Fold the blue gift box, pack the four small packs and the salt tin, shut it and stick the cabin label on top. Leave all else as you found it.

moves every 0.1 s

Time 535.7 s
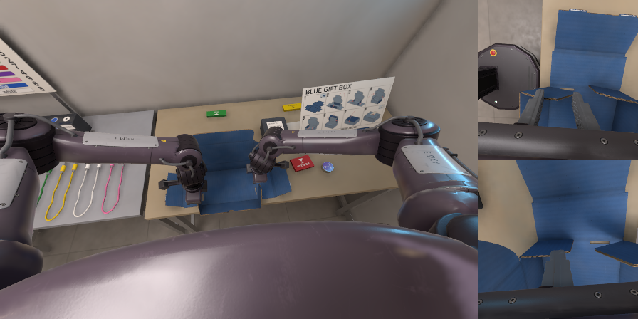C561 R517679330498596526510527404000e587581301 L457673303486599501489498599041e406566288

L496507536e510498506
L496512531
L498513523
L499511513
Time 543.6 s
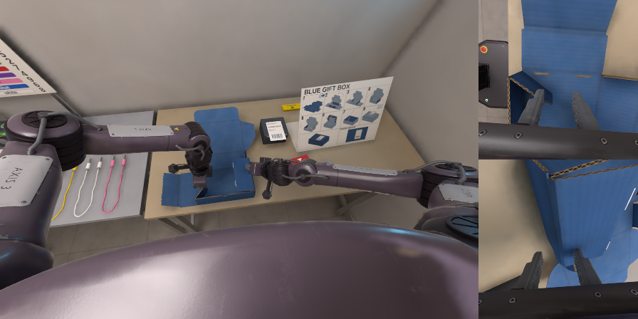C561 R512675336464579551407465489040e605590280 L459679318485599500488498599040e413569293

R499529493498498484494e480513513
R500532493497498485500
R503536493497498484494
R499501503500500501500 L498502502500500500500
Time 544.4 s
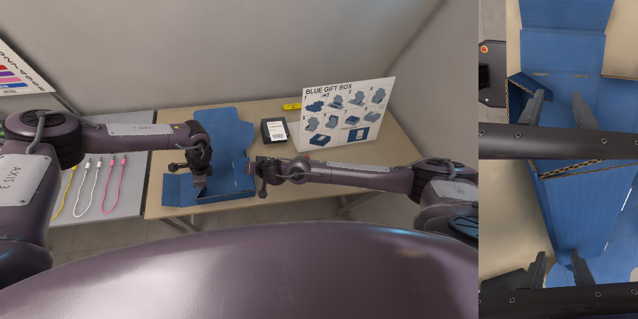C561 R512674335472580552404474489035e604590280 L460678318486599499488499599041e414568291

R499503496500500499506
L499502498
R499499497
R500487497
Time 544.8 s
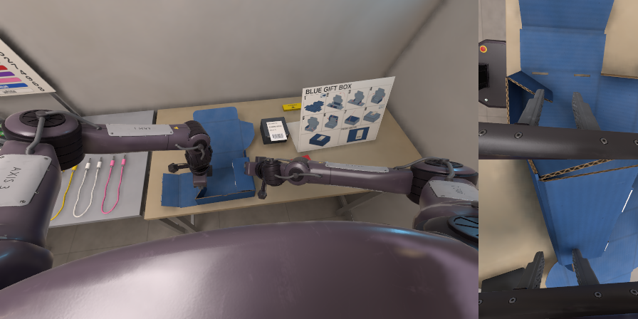C561 R511674335473580553404475489040e604591280 L460678318486599500488498599040e414568291

R501474498e506489502
R504467499
R510468500
R522477500499499500500
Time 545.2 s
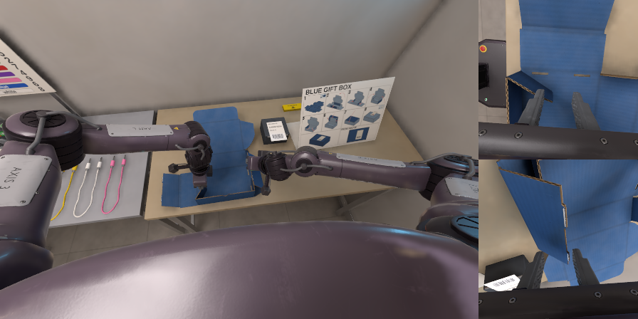C561 R514661335473581552404475489040e608585279 L460678318486599500488498599040e414569291

R533488500
R538495500498500499500
R538497501
R538498501499499500500
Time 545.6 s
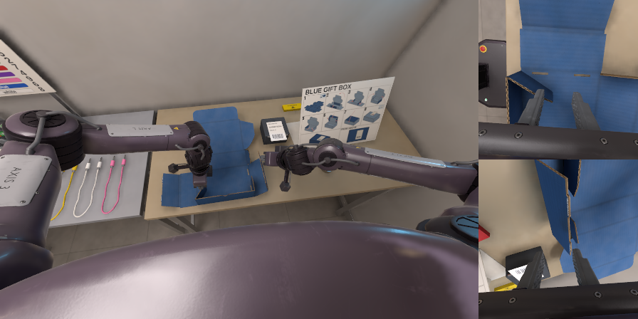C561 R529658336473582550404475489040e617576272 L460678318486599500488498599040e414569291

R537499500499499500500
R538498501
R536498501499500500500
R532499500
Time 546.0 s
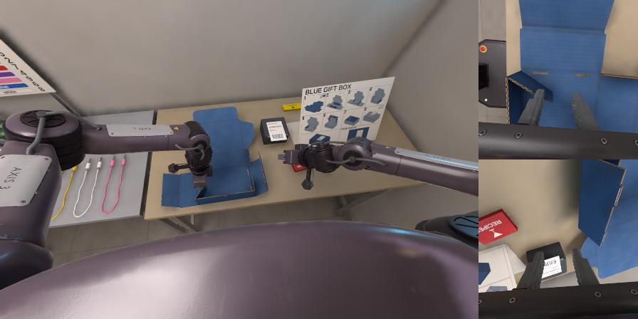C561 R546657336472583549404475488040e624566264 L459678318486599500488498599040e414569291

R525499500499499500500
R513499500
hold
hold
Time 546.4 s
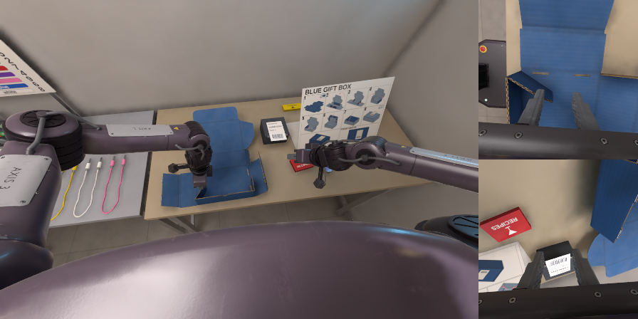C561 R553657337472583548404475487040e625563261 L459678318486599500488498599040e414569291

R486507501500500505460
R473515502499499511500
R465521503498499515500e489522516
R462522504498499516500
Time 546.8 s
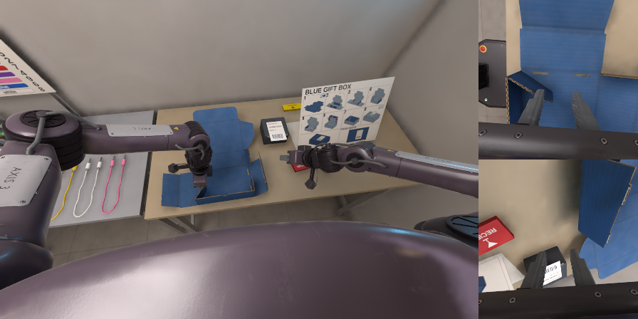C561 R544663338460579546409461488027e623569265 L459678318486599500488498599040e414569291

R467518504499498514500
R475514501499498511500
R487507500500499506500
R496502498500500502500
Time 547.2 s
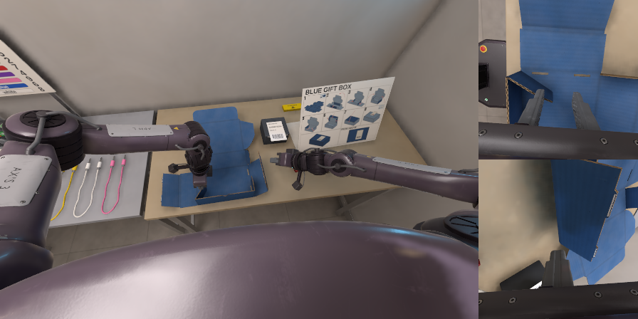C561 R533669339446572544417446486000e619576268 L460678318486599500488498599040e414569291

R499499499
hold
hold
hold
R490513496
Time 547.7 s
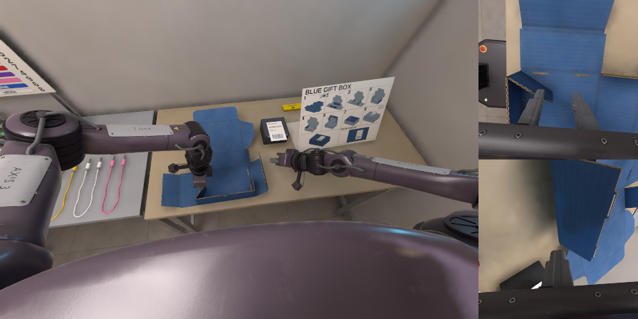C561 R533669339446572544417446486000e619577269 L459678318486599500488498599040e414569291

R482525494499500501540
R487521495498500506540
R496509499499500510540
R501504499499500512540
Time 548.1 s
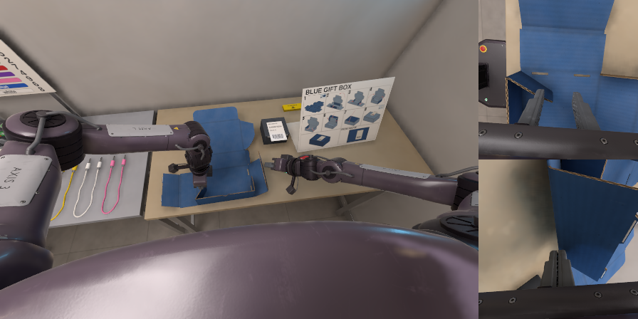C561 R528678338440568542422439488007e616583270 L460678318486599500488498599040e414569291

R501503498498500511539
R500501499499500507500
R499500499
hold
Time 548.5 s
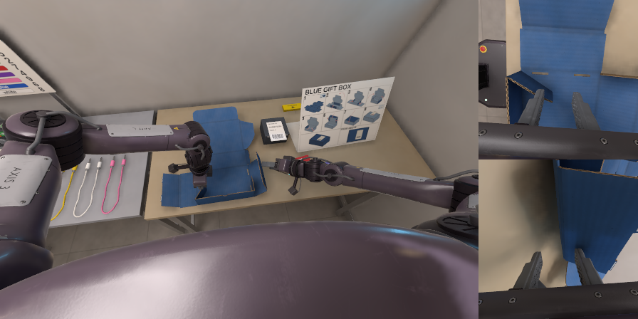C561 R529679338433562541429431489046e615584269 L459678318486599500488498599040e414569291

hold
hold
R489497497500500502500
R478494496499500503500
R470493495500500498500
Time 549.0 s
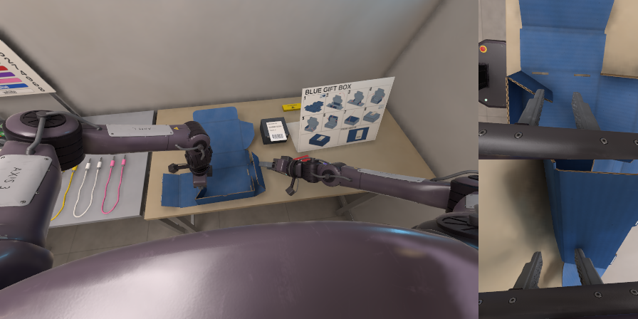C561 R524677338432560541431429489046e614586269 L459678318486599500488498599040e414569291

R469494494501500491500e491505512 L498502498
R471496495502500486500e489505515 L494505499501498500500
R476499496503500483500e486508515 L489507500502497500500
R481504496503500481500e483510515 L489507499501497499500
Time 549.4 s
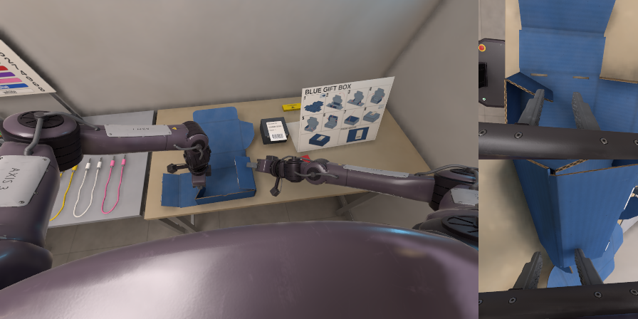C561 R512676336444570543419443487047e609588275 L458679319486599501485497599040e412569291

R486508497503500481494 L491506498
R489513496502499482500 L494506498501500500500
R491519494501499482494
R494524494500499483500
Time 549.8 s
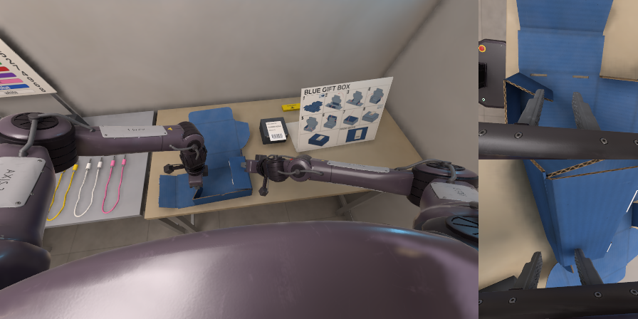C561 R508676338460578548408463485047e602592281 L455679319486599500485498599040e410569292

R498528493498499484500
R501533494498499484494 L499506502
R501537494497499483500
R498502503499500500500 L498502503500500500500
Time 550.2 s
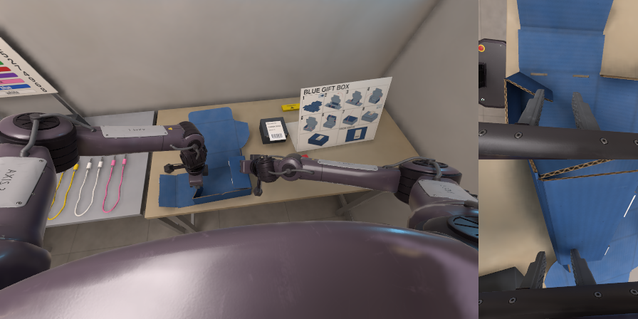C561 R506675339472580552404476485035e598594285 L455679320486599501485497599040e411569293

R498503503499500504500
R498503505
hold
hold
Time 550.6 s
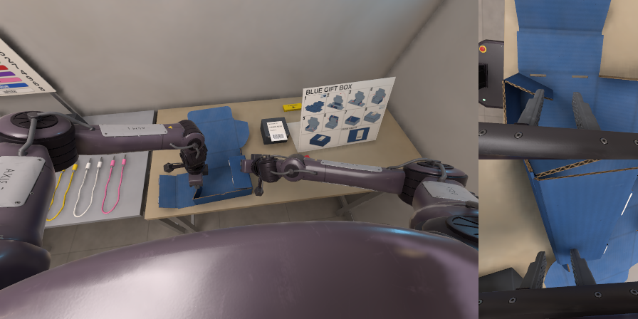C561 R507674338469580552405473485035e601593280 L455678319486599499485499599041e411568290

R501503497499500498507
hold
hold
hold
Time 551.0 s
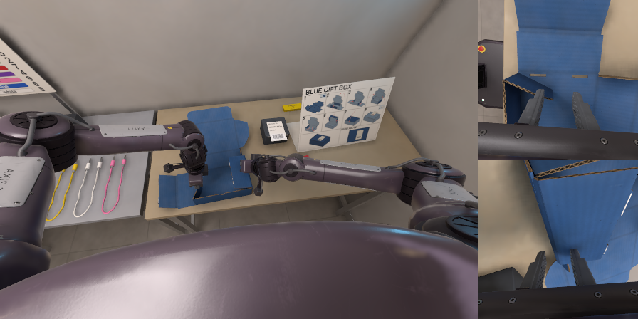C561 R507674338471580552404475485039e601593281 L456678319486599500485498599040e411568290

hold
hold
R499501498500499499500
R499489497500496497500
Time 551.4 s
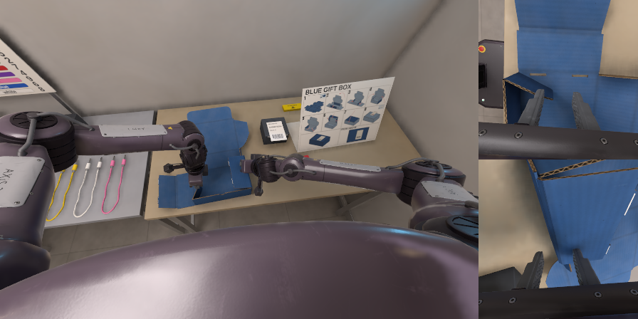C561 R507674338471580552404475485042e601593281 L455678319486599500485498599040e411568290

R499473497499493496500e503488507
R498463503499491494500e501485512
R498462507500488492500
R498473509500481488500 L499504498500497499500
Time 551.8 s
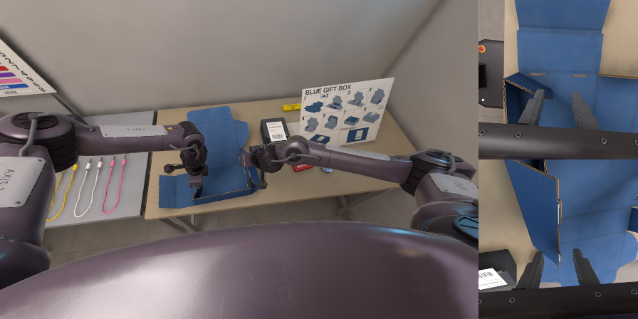C561 R506661339471583548406484472042e601589285 L455679319486599500485498599040e411569290

R498487510499474483460 L497506498501495499500
R498495512499470480460 L496507498501496500500
R498497514499470479460 L495508498
R498498515499470480500e471487528 L495509497
